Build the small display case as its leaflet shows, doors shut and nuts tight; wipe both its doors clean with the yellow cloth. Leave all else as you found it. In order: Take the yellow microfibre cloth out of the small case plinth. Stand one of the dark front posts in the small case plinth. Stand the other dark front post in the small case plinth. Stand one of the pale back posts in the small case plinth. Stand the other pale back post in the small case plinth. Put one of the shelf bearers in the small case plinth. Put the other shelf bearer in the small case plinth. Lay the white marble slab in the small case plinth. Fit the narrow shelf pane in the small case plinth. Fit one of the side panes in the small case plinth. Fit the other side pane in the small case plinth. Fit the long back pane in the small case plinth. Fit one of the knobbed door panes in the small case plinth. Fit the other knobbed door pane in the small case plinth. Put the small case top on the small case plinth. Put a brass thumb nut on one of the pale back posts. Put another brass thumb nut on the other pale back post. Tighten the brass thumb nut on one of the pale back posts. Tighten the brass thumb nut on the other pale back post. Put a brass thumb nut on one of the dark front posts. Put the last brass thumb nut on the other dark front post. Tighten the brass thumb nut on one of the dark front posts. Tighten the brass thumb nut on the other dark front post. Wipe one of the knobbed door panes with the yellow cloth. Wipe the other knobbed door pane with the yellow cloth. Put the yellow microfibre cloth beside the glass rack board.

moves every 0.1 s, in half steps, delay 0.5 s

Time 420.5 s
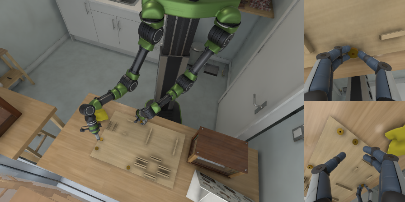C557 R424768354500600500460500592041t500470645i512529646m488529646e475720434 L498795394500600500420500560016t500516644i512482646m488483646e577717438

R502500504t500502500i500499500m500499500 L502492502t500492497i500507498m500508497
R504506506t500508498i500494499m500494499 L502478502
R504514508t500503499i500498500m500498500 L502460502
R506522512502500500500t500509498i500493499m500493499 L502440502
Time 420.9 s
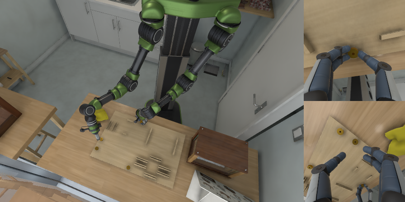C557 R424768354500600500460500592041t500470645i512529646m488529646e475720434 L498795394500600500420500560016t500516645i512482646m488483646e577717438

R502534510t500498501i500501501m500501501 L512434494500496498500
R498552502500500500500 L530436479500490496500
R494564498 L553442457502482492500
R496568496i500501500m500501500 L573446442502476488500
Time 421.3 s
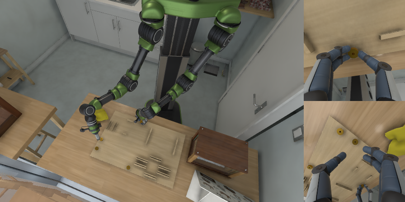C557 R424768354500600500460500592037t500473645i512527646m488527646e475720434 L498794394500600500420500560017t500517645i512482646m488483646e577717438

R498556500t500499500 L594444428504468484500
R502534502 L614438418506460482500
L628432413506452482500
L638426411506448484500
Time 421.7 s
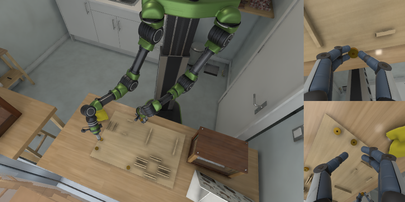C557 R424773355500600501460500592033t500475645i512525646m488525647e475720435 L500785393501600500419501559017t500517645i512482646m488483646e579719439

L642424413506444484500
L644420415504442484500
L646418419504440486500
L648416423502438488500
